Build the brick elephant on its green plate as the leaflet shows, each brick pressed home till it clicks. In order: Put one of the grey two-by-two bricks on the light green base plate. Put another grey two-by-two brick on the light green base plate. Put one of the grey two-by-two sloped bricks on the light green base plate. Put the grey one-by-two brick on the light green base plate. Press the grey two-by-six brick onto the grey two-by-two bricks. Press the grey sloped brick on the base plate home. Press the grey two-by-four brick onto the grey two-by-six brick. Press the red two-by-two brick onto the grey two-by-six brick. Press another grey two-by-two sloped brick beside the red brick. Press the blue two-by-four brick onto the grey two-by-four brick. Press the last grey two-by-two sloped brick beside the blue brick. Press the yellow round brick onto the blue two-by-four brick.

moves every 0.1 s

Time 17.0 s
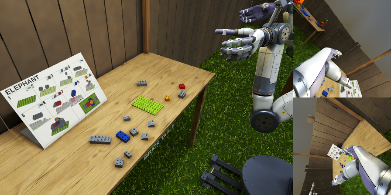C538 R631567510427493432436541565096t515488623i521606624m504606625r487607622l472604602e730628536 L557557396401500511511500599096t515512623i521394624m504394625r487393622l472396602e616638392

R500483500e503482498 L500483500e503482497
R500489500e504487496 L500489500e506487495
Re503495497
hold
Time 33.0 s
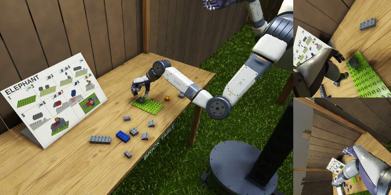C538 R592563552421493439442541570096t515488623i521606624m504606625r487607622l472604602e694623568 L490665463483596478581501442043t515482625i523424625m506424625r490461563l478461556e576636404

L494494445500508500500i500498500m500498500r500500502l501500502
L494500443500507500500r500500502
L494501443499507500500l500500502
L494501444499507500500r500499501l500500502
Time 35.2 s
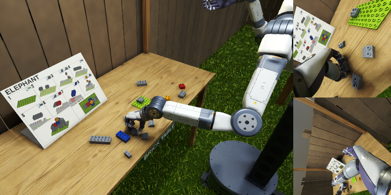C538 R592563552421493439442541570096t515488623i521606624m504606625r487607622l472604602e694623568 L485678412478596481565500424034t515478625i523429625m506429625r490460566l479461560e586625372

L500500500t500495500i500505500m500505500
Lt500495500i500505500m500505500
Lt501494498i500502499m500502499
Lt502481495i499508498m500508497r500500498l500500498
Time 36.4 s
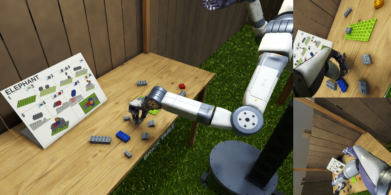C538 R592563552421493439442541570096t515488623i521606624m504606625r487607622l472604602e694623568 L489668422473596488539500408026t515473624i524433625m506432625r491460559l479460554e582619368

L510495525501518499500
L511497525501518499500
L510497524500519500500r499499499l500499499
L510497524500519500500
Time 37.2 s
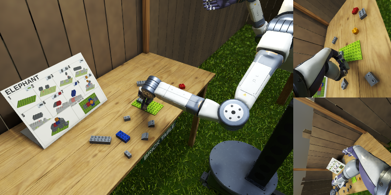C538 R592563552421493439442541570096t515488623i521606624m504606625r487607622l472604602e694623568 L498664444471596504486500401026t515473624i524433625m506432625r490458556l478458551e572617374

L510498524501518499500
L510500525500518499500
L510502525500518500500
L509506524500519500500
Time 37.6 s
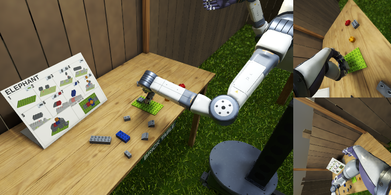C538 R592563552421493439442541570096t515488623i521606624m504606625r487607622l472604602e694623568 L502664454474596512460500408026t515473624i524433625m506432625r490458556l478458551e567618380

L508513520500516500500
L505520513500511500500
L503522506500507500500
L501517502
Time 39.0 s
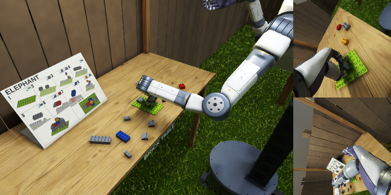C538 R592563552421493439442541570096t515488623i521606624m504606625r487607622l472604602e694623568 L505675461477596516444500417026t515473624i524433625m506432625r490458556l478458551e565621389

L498503500501500499500
L500504499
L502502498
L504502497
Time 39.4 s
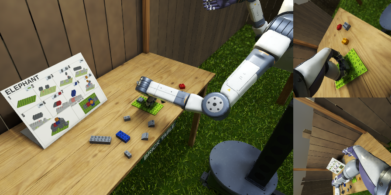C538 R592563552421493439442541570096t515488623i521606624m504606625r487607622l472604602e694623568 L504676461478596517444502417026t514473624i524433625m506432625r490458556l478458551e565622389

L501502497
L498502499
L499502501
L501502503
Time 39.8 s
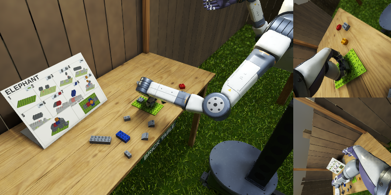C538 R592563552421493439442541570096t515488623i521606624m504606625r487607622l472604602e694623568 L505676460478596517444502417026t514473624i524433625m506432625r490458556l478458551e565622389

L501504502
L500505501
L499508500
L499510500
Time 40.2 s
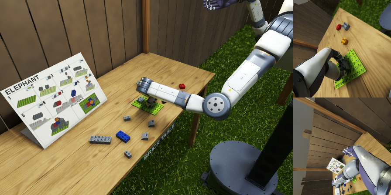C538 R592563552421493439442541570096t515488623i521606624m504606625r487607622l472604602e694623568 L505677460477596517444502417025t514473624i524433625m506432625r490458556l478458551e565622390

L499511500
L499513500
L499513500
hold
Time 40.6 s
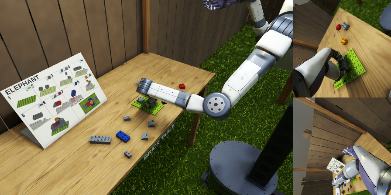C538 R593563552421493439442541570096t515488623i521606624m504606625r487607622l472604602e694623568 L505677460477596518444502417025t514474624i523434624m506433624r490458556l478458551e565622390

hold
L500506500t502482495i499508498m500508497
L500501500t500499500i500500501m500501500
L500499500t500502500i500498500m500498500
L500498500t500503500i500496500m500496500
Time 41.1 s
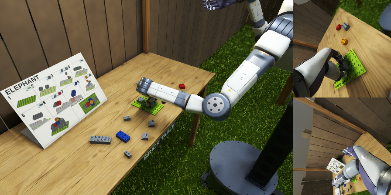C538 R592563552421493439442541570096t515488623i521606624m504606625r487607622l472604602e694623568 L505677461478596517444502417029t514476625i523433625m506432625r490458556l478458551e565622389

L500497500t500507500i500492500m500493500r500501502l500501501
L500493500t501503500i500496500m500497500r500502503
L499485498t501503500i500497501m500497501r500501506l501502505
L499476494499499499500t501502500i500498501m500498501r500501504l500500504
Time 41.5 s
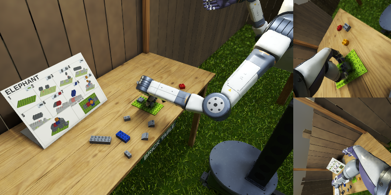C538 R592563552421493439442541570096t515488623i521606624m504606625r487607622l472604602e694623568 L505673460478596517444502417039t515481624i523427625m506427625r490459559l478460553e565621388

L497473482496494494500l501501503
L494474468494490490500t500502500i500497500m500497500r500500502l500500502
L493484457493488488500r500500502
L492493450493487487500t500502500m500498500r500500502l500500502
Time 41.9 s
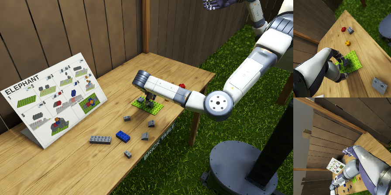C538 R592563552421493439442541570096t515488623i521606624m504606625r487607622l472604602e694623568 L503663448488599508454501411045t515483624i523423626m506423626r490460563l478460557e563614381

L492500449494487486500i500499500r500500502
L491501448494487486500r500500502l501500502
L491501448495487486500r500500502
L491503449496487486500
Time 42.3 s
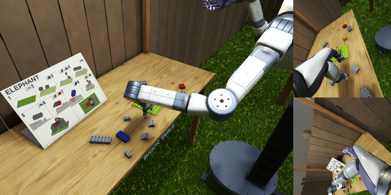C538 R592563552421493439442541570096t515488623i521606624m504606625r487607622l472604602e694623568 L501663425508600499473501404047t515484624i523423626m506423626r490460565l479461559e562608377

L492508452496487486500
L492513457497489487500
L494516469498492490500
L496516481498494493500
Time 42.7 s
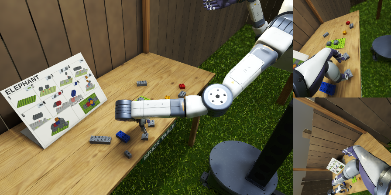C538 R592563552421493439442541570096t515488623i521606624m504606625r487607622l472604602e694623568 L498668407526596499489502401047t515484624i523423626m506423626r490460566l479460559e557606380

L498512490498497497500
L499507495
L500504498
hold
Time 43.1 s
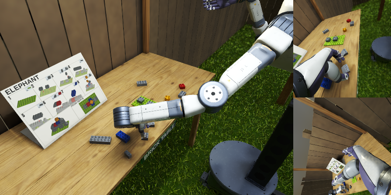C538 R592563552421493439442541570096t515488623i521606624m504606625r487607622l472604602e694623568 L498671404529596498492501400047t515484624i523423626m506423626r490460566l479460559e555606383

hold
hold
hold
L501508500
L501516500t500495500i500505500m500506500
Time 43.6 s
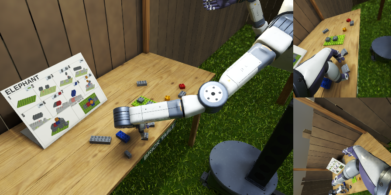C538 R592563552421493439442541570096t515488623i521606624m504606625r487607622l472604602e694623568 L498673404529596498492500400047t515484624i523423626m506423626r490460566l479460559e555606384

L501517501
L500512501t500495500i500506500m500506500
L500506500t500495500i500506500m500506500
L500502500t500496500i500506500m500506500
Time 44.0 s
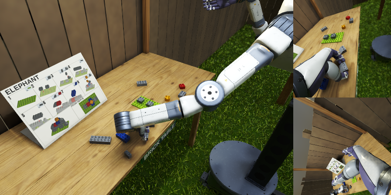C538 R592563552421493439442541570096t515488623i521606624m504606625r487607622l472604602e694623568 L498678405529596498492500400034t515478625i523430626m506430626r490460566l479460559e554608387

Lt500496500i500506500m500506500
Lt500500499i500506500m500501500
L500499500500499500500t501492498i500504499m500504498
L500492501500498500500t502478494i499508497m500510496r500500497l500500498
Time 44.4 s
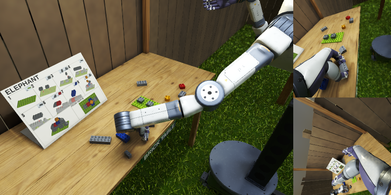C538 R592563552421493439442541570096t515488623i521606624m504606625r487607622l472604602e694623568 L498678405529596498492500400029t515478624i524435626m506434626r490460566l479460559e554608387

L501485503500496500500t503467489i498513495m500515494
L502483504500490500500t503466488i498516494m499516493r500500497l501500497
L502486505500484500500m499517493r500500497
L503489507500481500500r500500497l501499498
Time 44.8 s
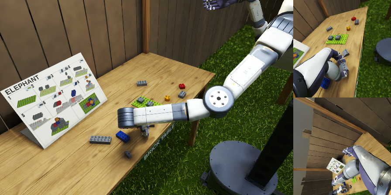C538 R592563552421493439442541570096t515488623i521606624m504606625r487607622l472604602e694623568 L499672406529596502506500400026t515475624i524435625m506435625r490460562l479460556e561608378

L503491509501481500500r500500497l500500498
L504493510501481500500r500500497l500500498e521499477
L504495511500481500500
L504496512500481500500r500499497l500499498
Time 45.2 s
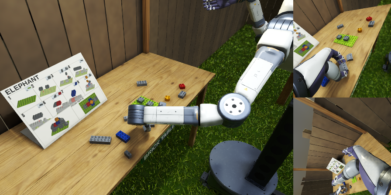C538 R592563552421493439442541570096t515488623i521606624m504606625r487607622l472604602e694623568 L500669411527596510534500406026t515475624i524435625m506435625r490460559l479460554e570608368

L505496512501481500500
L505497512501481500500
L505497513500481500500t504466488r499499499l500499499
L504497513500482500500
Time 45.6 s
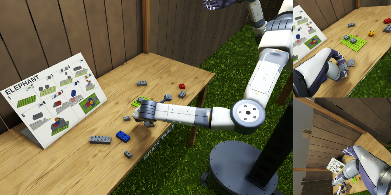C538 R592563552421493439442541570096t515488623i521606624m504606625r487607622l472604602e694623568 L502667417523596517558500419026t515475624i524435625m506435625r490459557l478459552e579609362

L505498513500481500500
L505499512500481500500i497516495r500498499
L505498512500481500500
L505498513501481500500e511499493
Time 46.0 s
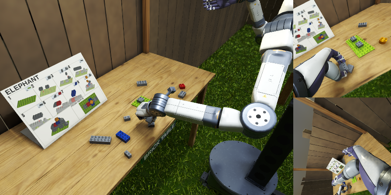C538 R592563552421493439442541570096t515488623i521606624m504606625r487607622l472604602e694623568 L504666422518596523578500438026t515475624i523434625m506434625r490457556l478458551e585610358

L505499513501481500500
L505499513500482500500
L505499513500482500500
L505498514500481500500
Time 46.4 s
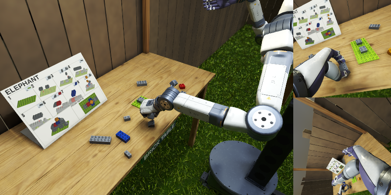C538 R592563552421493439442541570096t515488623i521606624m504606625r487607622l472604602e694623568 L506666428511596527592501461026t515475624i523434625m506434625r490457556l478458551e590612358

L505498514500481500500
L505498513500480500500
L505499513500480500500
L505499514500481500500
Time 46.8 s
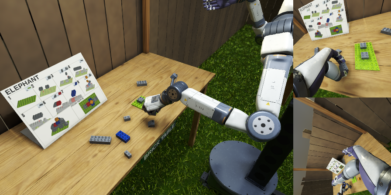C538 R592563552421493439442541570096t515488623i521606624m504606625r487607622l472604602e694623568 L508665434502596529599501489026t515475624i523434625m506434625r490457556l478458551e595622364

L505498514500482500500
L505498513500481500500
L504499513500481500500e504521526
L504499514500481500500
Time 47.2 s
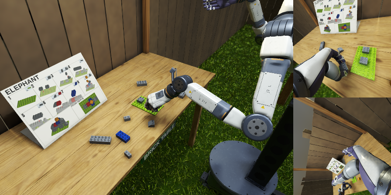C538 R592563552421493439442541570096t515488623i521606624m504606625r487607622l472604602e694623568 L509664439494595529599501517026t515475624i523434625m506434625r490457556l478458551e598632375

L505499514500481500500
L505499514500481500500
L505500514500482500500
L505501514500482499500
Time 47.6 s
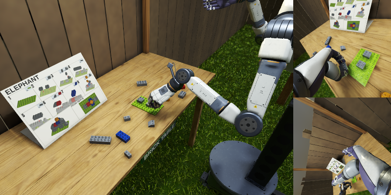C538 R592563552421493439442541570096t515488623i521606624m504606625r487607622l472604602e694623568 L511664445486595527590501543026t515475624i523434625m506434625r490457556l478458551e600640388

L505502514499481499500e497512532
L504502514499481500500
L504503513500482500500
L504506512500482500500
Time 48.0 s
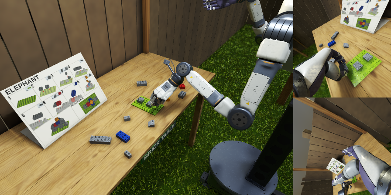C538 R592563552421493439442541570096t515488623i521606624m504606625r487607622l472604602e694623568 L513664451480595522575501566026t515475624i523434625m506434625r490457556l478458551e599645402

L504510510500482500500
L503515508500485500500
L502518506500489500500
L502517504
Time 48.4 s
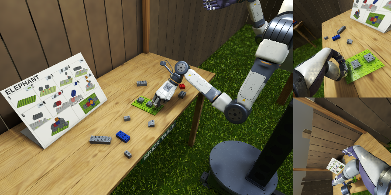C538 R592563552421493439442541570096t515488623i521606624m504606625r487607622l472604602e694623568 L514670454476595517558501581026t515475624i523434625m506434625r490457556l478458551e601647413

L501513502
L500509500500500500500
L500506499
hold
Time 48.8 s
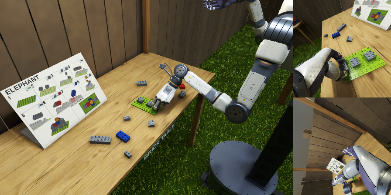C538 R592563552421493439442541570096t515488623i521606624m504606625r487607622l472604602e694623568 L514675455475595517557501582026t515475624i523434625m506434625r490457556l478458551e602648414

hold
hold
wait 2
L499500499
L498501498499501499500t503467487
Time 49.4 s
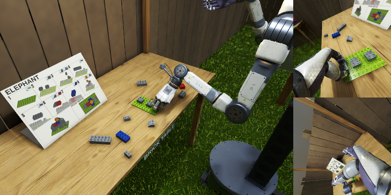C538 R592563552421493439442541570096t515488623i521606624m504606625r487607622l472604602e694623568 L514675454475596516558501582026t515475624i523434625m506434625r490457556l478458551e602648414

L499502499499502499500
L499502500500501500500
L498502502
L497501503
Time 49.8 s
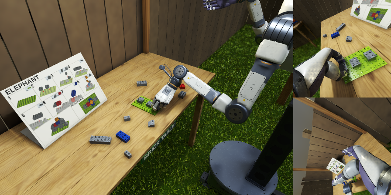C538 R592563552421493439442541570096t515488623i521606624m504606625r487607622l472604602e694623568 L513676454476596516559501581026t515475624i523434625m506434626r490457556l478458551e601648413

L499501503e496499499
L502501501e499500497
L501501498
L499502496
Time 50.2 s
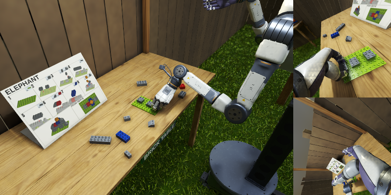C538 R592563552421493439442541570096t515488623i521606624m504606625r487607622l472604602e694623568 L513676455476596516559501581026t515475624i523434625m506434625r490457556l478458551e601648413

L499503497
L500505500
L500506501
L500509501
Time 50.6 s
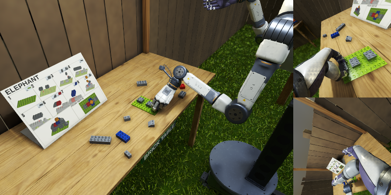C538 R592563552421493439442541570096t515488623i521606624m504606625r487607622l472604602e694623568 L513676454475596516559501581025t515474624i523434625m506434625r490457556l478458551e601647413

L501511501t502468488
L501511500
L501511500
Lt503467487
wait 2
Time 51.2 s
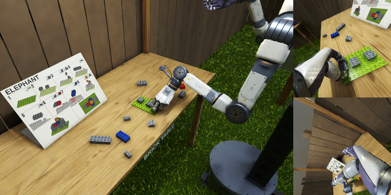C538 R593563552421493439442541570096t515488623i521606624m504606625r487607622l472604602e694623568 L513677454475595516559502581025t515475624i523434625m506435625r490457556l478458551e601648413

L500505500t501483495i499509497m500508497
L500500500t500500501i500500501m500501500
L500499500t500502500i500498500m500498500
L500498500t500503500i500496500m500496500
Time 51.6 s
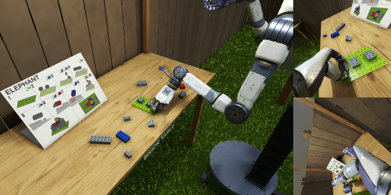C538 R592563552421493439442541570096t515488623i521606624m504606625r487607622l472604602e694623568 L513676454476596516559501581030t515478625i523432626m506433625r490457556l478458551e601648413

L501497500t500506499i500492499m500492500r500501502l500501501
L500493500m500492500r500503503l500500503
L499485499t500502500i500496500m500496500r500501505l500502505
L497476496t500498500i500501500m500501500r500501508l501502507
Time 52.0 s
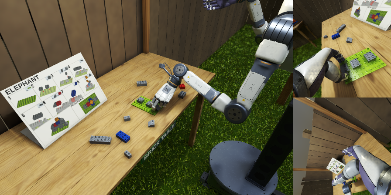C538 R592563552421493439442541570096t515488623i521606624m504606625r487607622l472604602e694623568 L513672454476596516559501581042t515482624i523425625m507425625r490459560l478460555e600647413

L492471483500501500500t500491500i500504500m500505500l501502505e490495487
L486471469501503501500t500496500i500503500m500502500r500501504e489493476
L481481456501504501500t500491499i500504499m500504499r500500501e494493468
L479492450501503501500t500502500i500499500m499500500r500500501e498492466
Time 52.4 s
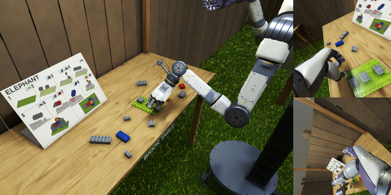C538 R592563552421493439442541570096t515488623i521606624m504606625r487607622l472604602e694623568 L507662440476595518562501579029t515474624i523430625m506430625r490460565l479461559e597645405

L477498447501503502500t500496500i500502500m500503500r500500499e501490465
L477500447501503502500t500502501i500501501m500500501r500500501e502489466
L477501448501503501500t500496500i500502500m500502500r500500499e501489469
L477501447501503501500t500502500m500499500r500500501e500488471
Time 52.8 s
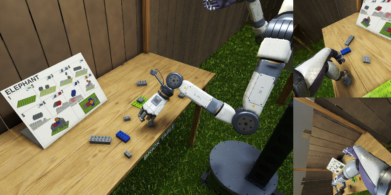C538 R592563552421493439442541570096t515488623i521606624m504606625r487607622l472604602e694623568 L497662417475594521565500576028t515474624i523431625m506431625r490460565l479461559e597641391

L477501447501503502500e500487473
L477501448501503502500i500499500e499487475
L477502448501503502500e497486477
L478505448501503501500
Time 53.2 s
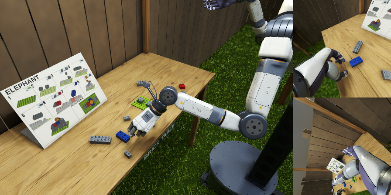C538 R592563552421493439442541570096t515488623i521606624m504606625r487607622l472604602e694623568 L487663395474593524569500572031t515476624i523430625m506430625r490460566l479461559e596635380

L480510453501503501500
L482515459501502501500
L487517471500502501500
L493517483500501501500
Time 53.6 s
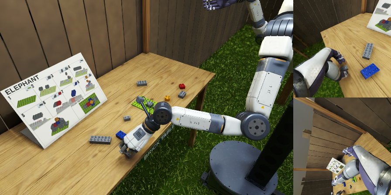C538 R592563552421493439442541570096t515488623i521606624m504606625r487607622l472604602e694623568 L480669380474593526572500570031t515476624i523430625m506430625r490460566l479461559e594631375

L497513492
L499508497
hold
hold
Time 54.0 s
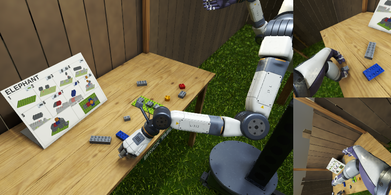C538 R592563552421493439442541570096t515488623i521606624m504606625r487607622l472604602e694623568 L480672379474593526571500570031t515476624i523430625m506430625r490460566l479461559e593631375

hold
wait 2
L500508500
L500516500t500496500i500504500m500505500
L500517501
